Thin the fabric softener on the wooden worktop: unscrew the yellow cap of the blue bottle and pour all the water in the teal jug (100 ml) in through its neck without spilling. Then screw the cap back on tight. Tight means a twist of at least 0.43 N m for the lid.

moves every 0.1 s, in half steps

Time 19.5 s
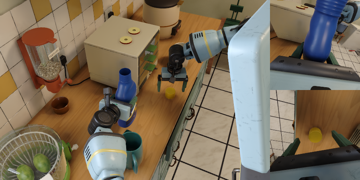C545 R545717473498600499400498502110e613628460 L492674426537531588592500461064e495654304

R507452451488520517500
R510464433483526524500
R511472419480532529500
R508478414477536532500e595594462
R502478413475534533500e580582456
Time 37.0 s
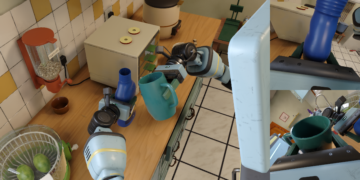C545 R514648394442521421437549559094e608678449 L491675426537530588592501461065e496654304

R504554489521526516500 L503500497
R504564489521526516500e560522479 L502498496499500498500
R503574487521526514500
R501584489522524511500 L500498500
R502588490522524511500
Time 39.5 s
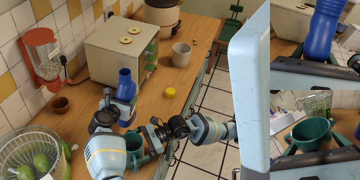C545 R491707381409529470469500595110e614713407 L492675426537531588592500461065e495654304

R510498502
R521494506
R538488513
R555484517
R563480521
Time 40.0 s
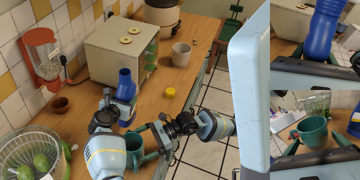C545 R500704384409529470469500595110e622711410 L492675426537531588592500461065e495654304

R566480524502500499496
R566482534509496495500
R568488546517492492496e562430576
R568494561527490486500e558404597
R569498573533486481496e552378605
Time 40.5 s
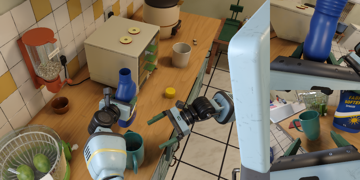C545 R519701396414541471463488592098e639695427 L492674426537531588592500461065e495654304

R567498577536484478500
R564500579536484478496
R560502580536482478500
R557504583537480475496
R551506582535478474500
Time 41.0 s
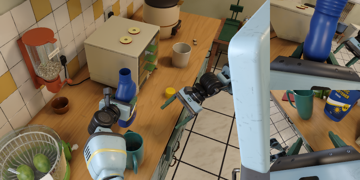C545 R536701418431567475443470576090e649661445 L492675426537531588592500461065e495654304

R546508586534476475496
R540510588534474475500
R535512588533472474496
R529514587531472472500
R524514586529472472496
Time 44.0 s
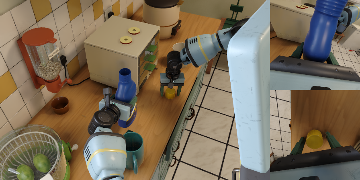C545 R545727474501600500400501499070e607630461 L492675426537531588592500461065e495654304

R500500500
R500500500500500500495
hold
R500500500500500500495
hold
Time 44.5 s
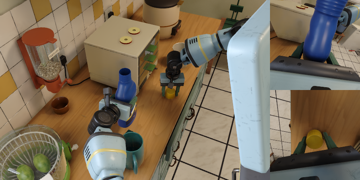C545 R545727474500600500400500499056e607630461 L491675426537531588592500461065e495654304

R500498500500500500495
hold
R500500500500500500495
hold
R500498500500500500495
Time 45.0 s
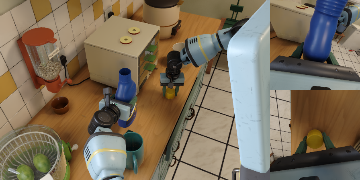C545 R545727474500600500400500499049e607630461 L492675426537531588592500461065e495654304

R500488500
R499472498500500500495
R498450491500496500500
R496430483500492500500
R492416468500484500500
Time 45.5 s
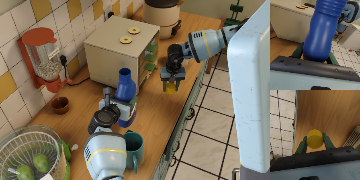C545 R544715472500600500400500495048e612628460 L492674426537531588592500461065e495654304

R488410456500478500500
R484408449500474500500
R483410447499474498500
R483408447499474498500
R483408447500472500500e492476499
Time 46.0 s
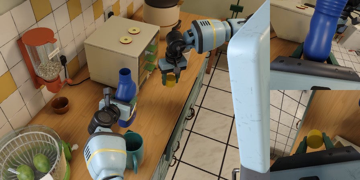C545 R539689458500600500404500471048e615623459 L492675426537531588592500461065e495654304

R481410448500472500500e486470496
R478412448499472498500e478460495
R473412447500470500500e468456492
R466414448500468500500
R458416449500466500500
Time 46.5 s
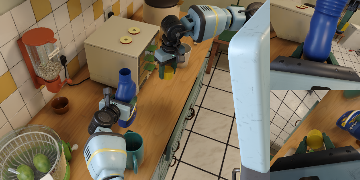C545 R531665444500600500416500445048e609613458 L492675426537531588592500461065e495654304

R454418450500464500500
R448422452500462500500
R445424454500460500500
R436432456500460500500
R429442460500458500500
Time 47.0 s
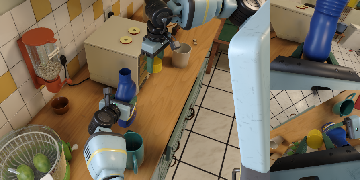C545 R516645431500600501442501419048e593597450 L492674426537531588592500461065e495654304

R418454466500454500500
R411462469498454501500e412486461
R411472472498456501500
R420480477501460502500
R442484485501472502500
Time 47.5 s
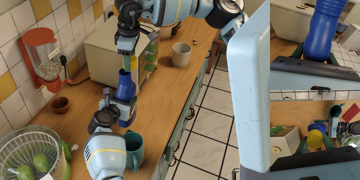C545 R493637424501600500478500402048e570592439 L491675426537531588592500461065e495654304

R467490491501482502500
R485496497
R496498501500498500500
R498500501
hold
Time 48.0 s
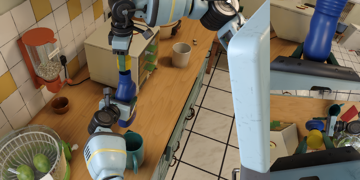C545 R490636423500600500484500401048e565592435 L491675426537531588592500461065e495654304

hold
hold
R500506500497500497500
R498512501497500493500e483522504
R497518503496498488500e472542510
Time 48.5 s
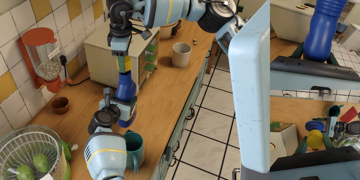C545 R490637423503600499484499401048e564594436 L492674426537531588592500461065e495654304

R497520503493498485500e460568511 Le500500500
R498522504494500487500e460572511
R501518504497502490500e477550506
R503514500
R503508497500500500500
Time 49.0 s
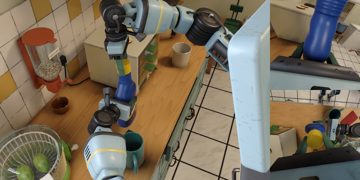C545 R490642424513599495484497401048e557607438 L491674426537531588592500461065e495653304

R503506497503500503500
R504504499501500504500e516490507
R504504499502500506500e518482506
R503504500504500512500e523488512
R502504499506500513500
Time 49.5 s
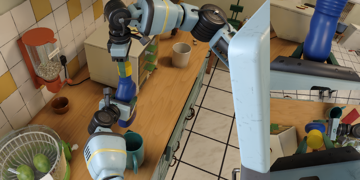C545 R491644424506600498484499401048e561605440 L492675426537531588592500461065e495654304

R502504499504500512500e522490511
R499506498503500510500
R497506500
R498504501
hold
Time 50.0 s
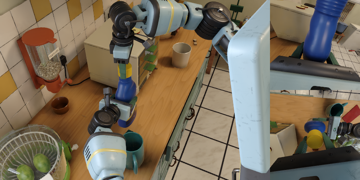C545 R490645424500600500484500401048e564604442 L492675426537531588592500461065e495654304

hold
hold
R500506500
R500512500
R500518500
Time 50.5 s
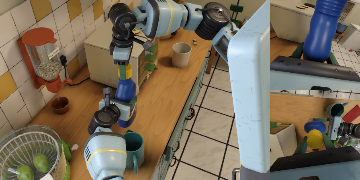C545 R490646424500600500484500401048e564605442 L492674426537531588592500461065e495654304

R500522500
R500520500
R500514500500502500500
R500506500500514500500
R500504500501532502500
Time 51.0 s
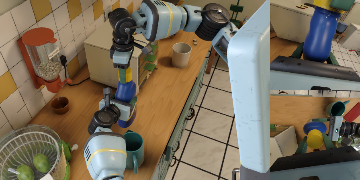C545 R490650424500600499477500403048e564606443 L491675426537531588592500461065e495654304

R500502500501560502500
R500502500500586500500e503490497
R500502500500600500500
R499504498502606499500e503494497
R499504498502608499500
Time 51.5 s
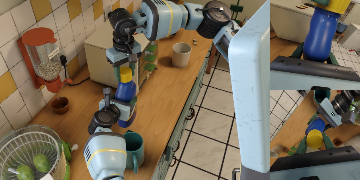C545 R490650424500600500412500453048e565603442 L491675426537531588592500461065e495654304

R499504498500608500500
R500504500500608500500
R500502500500608500500e503492497
R500502500500610500500
R500504500498610501500
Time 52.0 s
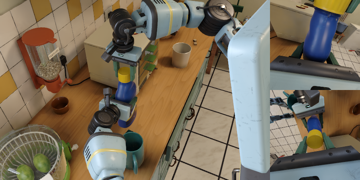C545 R491650424501600500409501540048e565600440 L492675426537531588592500461065e495654304

R499502498498608501500
R499504498500608500500e503488495
R499504498500608500500
R497504500500608500500
R497504500500608500500e504486492
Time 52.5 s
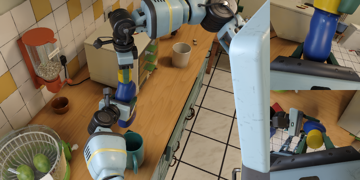C545 R491651424501600500485500599048e566595438 L491675426537531588592500461065e496653304

R499502498501608502500
R499504498500608503500
R499504498500608503500e507484492
R497504500498608501500e501492494
R497504500500608500500e503500500
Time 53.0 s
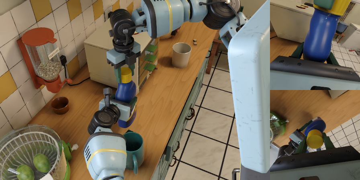C545 R491651424501600500575499566048e566591435 L491675426537531588592500461065e495654304

R497502500501606502500e499520514
R498502501501602502500e500532523
R498506501500588503500e499526518
R498500501500570503500
R498504501501550502500e500504503
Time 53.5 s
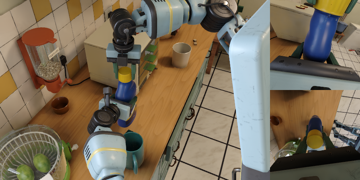C545 R491650424501600500599499484048e566595438 L492675426538531587592500460065e496653304

R497504500501532502500e499514508
R497504503500516503500
hold
hold
hold
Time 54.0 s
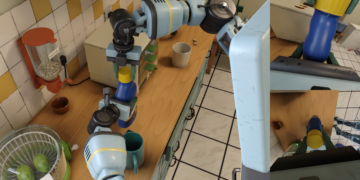C545 R491651423501600499597499476048e566597439 L492675426539531587591500459065e496654305

R497502503503500503500 L497498500501496502532
R497502503503496503500
R498502501501496502500
L497504497500498500500
L495500491
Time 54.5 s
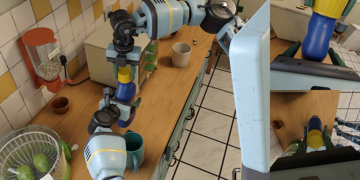C545 R490651424500600500598500478048e566597439 L492674425537531588592500461097e495653304

L491496479
L483488463
R503498500 L477482446
R510500510 L471476436
R519502523500502500500 L471476433e465486431
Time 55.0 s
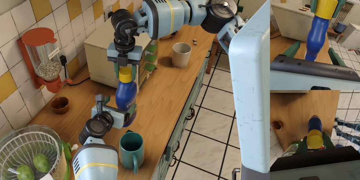C545 R492651425500600500598500478048e567597440 L486670412537531588592500461097e488652292

R535508544500506500500 L473478435e470484434
R553512562500510500500 L476480442
R562510573500510500500 L483482457
R566516575500510500500e564522538 L491492474
R564516576502510499500e566530537 L496496488
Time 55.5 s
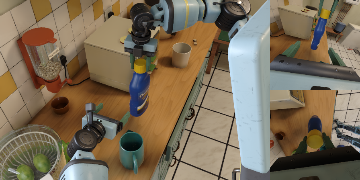C545 R507655443500600500595500469048e582601449 L481666400537531588592500461097e483650278

R564516576502510499500
R563514575500512500500
R563518575500512500500 L500502500
R564516576500510500500
R563516575500510500500e556540519
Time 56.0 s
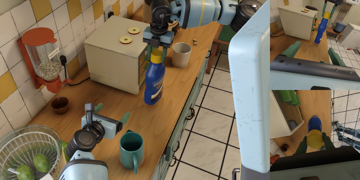C545 R524660463500600500592500460048e599609456 L481666400537531588592500461097e483649278

R559516570500510500500e550536514
R553518562502508499500e543530509
R541520547502506499500
R528524531500506500500
R511524517
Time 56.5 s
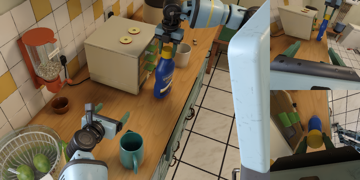C545 R536666476500600500589500454048e610617459 L481666400537531588592500461097e483649278

R504526505
R500520500
R499512498
hold
R500504500500500500527
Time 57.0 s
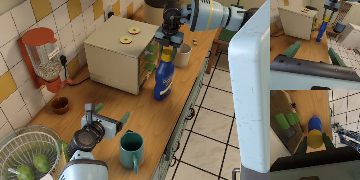C545 R536669477500600500589500454048e611618459 L481666400537531588592500461097e483649278

hold
hold
hold
hold
hold
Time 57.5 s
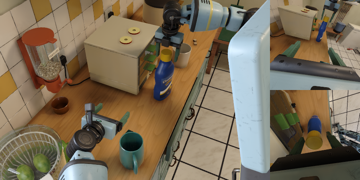C545 R536670477500600500589500454075e611618459 L481666400537531588592500461097e483649278

hold
R500486500
R502472499
R503452495
R510438487
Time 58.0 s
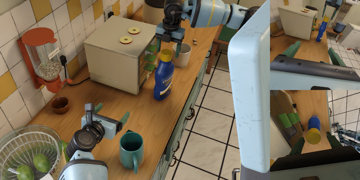C545 R536662476500600500589500454075e611617459 L481666400537531588592500461097e483649278

R525440467
R540454447
R548464435
R548470435
R537480450
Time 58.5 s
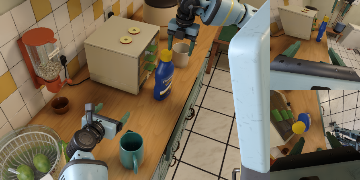C545 R547651461499600500589501454075e620619458 L481666400537531588592500461097e483649278

R522488467
R510494484
R503498495
hold
hold
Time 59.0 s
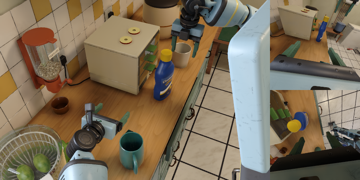C545 R549650458499600500589500454075e622620458 L481666400537531588592500461097e483649278

hold
hold
hold
hold
hold
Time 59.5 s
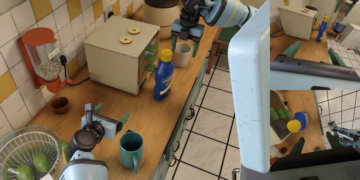C545 R549650458500600500589500454075e622620458 L481666400537531588592500461097e483649278

hold
hold
hold
hold
hold
